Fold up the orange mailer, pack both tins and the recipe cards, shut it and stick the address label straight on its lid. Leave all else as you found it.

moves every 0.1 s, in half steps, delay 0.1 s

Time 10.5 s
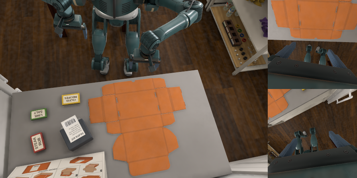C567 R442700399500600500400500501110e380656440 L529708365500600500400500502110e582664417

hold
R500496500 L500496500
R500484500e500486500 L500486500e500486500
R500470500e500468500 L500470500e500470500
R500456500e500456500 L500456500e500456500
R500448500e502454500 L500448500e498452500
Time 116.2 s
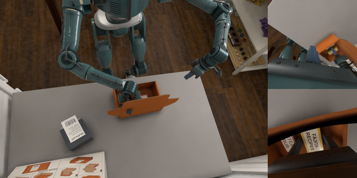C567 R515756330501600496403500478070e445692360 L587722359456590494449469420000e627682434

R501510496506500502500 L472488457527462547500e481514468
R501508496504500501500 L473486455527462547500
R501506498 L473486455527460547500
R500506500 L473484453527460547500
R500506500 L476484452526462544500
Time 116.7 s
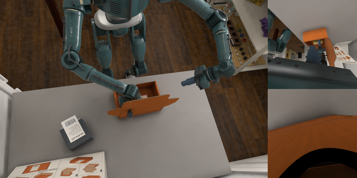C567 R515758330500600500403500478070e447693361 L580718348425565492493480402000e622687426

R500506500 L479486447524464542500
R500506500 L489490437519472533500
R500508500 L498496430512480523500
R500510500 L503498427505490512500
R500512500 L502502429
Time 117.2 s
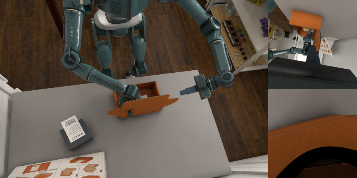C567 R515759330499600499403499478070e448693361 L577716332412542480522500402000e612690415

L483504444
R498516499 L452508466501500498500
L453510483
hold
L497502497
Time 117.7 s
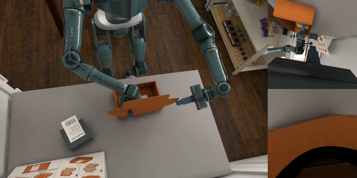C567 R515759330499600499403499478070e448693361 L570717322411542480522500402000e603688406

L501500498
L501500498500500500510
L496502507
L487502519500500500521e532510531
L481502525
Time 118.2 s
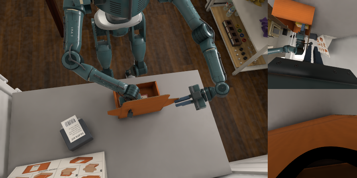C567 R515759329499600499403498478070e448693361 L569717323411542480522500402014e606689409

L478502522500500500521
R500516500501500496500 L467502517
L461500510502502501511
L451500503
L442500496500500500487
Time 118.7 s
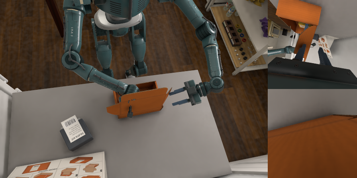C567 R515759330499600499403499478070e448693361 L563717328412542480522500402044e610692414

L443502488
L452502480500500500477
L466502476
L475502479500500500477
L485502487
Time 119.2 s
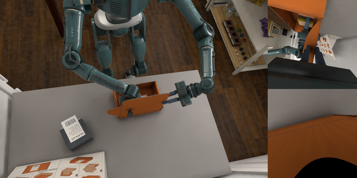C567 R515759329499600499402498478071e448693361 L552717325412542480522500403012e606693410

L492502493
hold
L494506494
L494508494
L493510496
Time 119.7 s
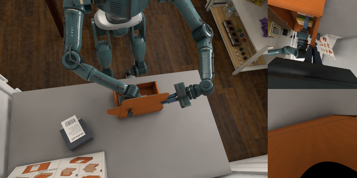C567 R515759329499600499402498478071e448693361 L552717324411542481521499402005e605693409

hold
hold
R498482506499500496500 L496510494
R496446511496500494500 L497510495502498501500
R490412518491500489500e448466491
R484404522490500486492e437460494
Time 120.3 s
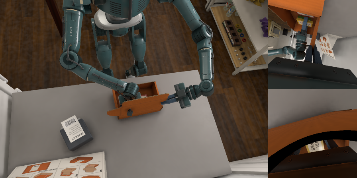C567 R515752331501600497402500478070e442689360 L552717324411542480521499402005e605693409

R473414519494500481500
R463428511495498477480
R450446498498496474500
R443462488499496470478
R440472485502496467500
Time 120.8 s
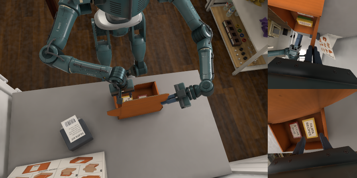C567 R505732334521597491405518476042e420685364 L552717324411542480521499402005e605693409

R442472483504498468485
R451476484513508473500
R461480485525518476494
R469484486532524479500
R475486486537528483497
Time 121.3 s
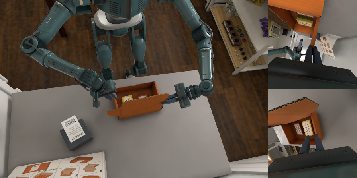C567 R493726330545590500411544487017e405685372 L552717324411541480521499402005e605693409

R479488487543534485500
R482488486547536486497
R482488486549538486500
R486488485551538487500e500500500
R486488485551538487500
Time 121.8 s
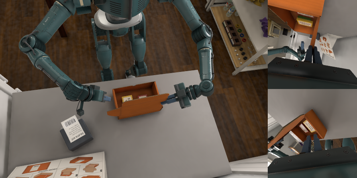C567 R487723327559579517421552534011e404686373 L552717324411541480521499402005e605693409

R487486483551538487497
R487488483551538487500
R487488481551538485500
R487488481551540485500
R486486479549538486494
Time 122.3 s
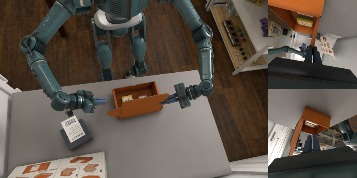C567 R484719323576560526447533578006e404688374 L552717324411541480521499402005e605693409

R487486475546536488500
R491488470544534489500
R497494457535526490500
R506498443523518493500
R520502433512510495500
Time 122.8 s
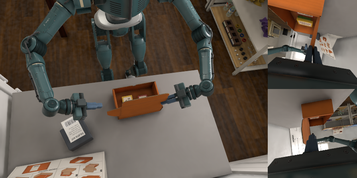C567 R482716314588543521475503597000e408690372 L552717324411541480521499402005e605693409

R532506435
R549510466
R558508496e528500486
R539506509499500502500
R516502503
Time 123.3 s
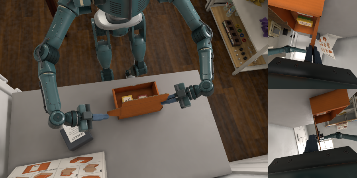C567 R492717305589542520478500598000e420690365 L552717324411541480521499402005e605693409

hold
hold
hold
hold
R500502519500500500510
R503502537500500500526
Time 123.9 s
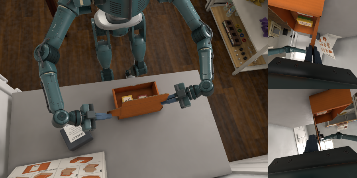C567 R493718307588542520478500598000e418690366 L552717324411541480521499402005e605693409

R507500538
R517500531500500500532
R531500527
R539500528501498498517
R546500526498498499500 L501510498499496497500
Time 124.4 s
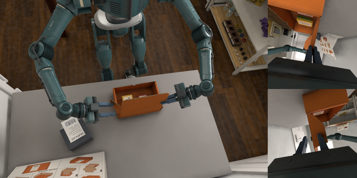C567 R498718315589542519478501598043e412692370 L552717324411541482520499402005e605693409

R545500523494500498500 L500510500495496496500
R530504524482500496500 L497512510483496494500
R510508526471500493500 L496514520471498493500
R496510526463500492500e456506532 L493516527463498490500
R495512528463500492500 L493516527463500490500
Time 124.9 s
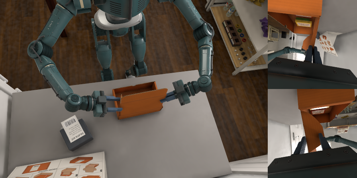C567 R504719322590541512478520596044e407694374 L551717328413541472521480404005e611697417

R496514526463500492500 L493518527463500490500e530520550
R496516526463500492500 L494520525461500489500
R494518523463500492500 L496522526461498491500
R494520523463500492500 L496522526463500492500
R495524522463502492500 L494524523463500492500
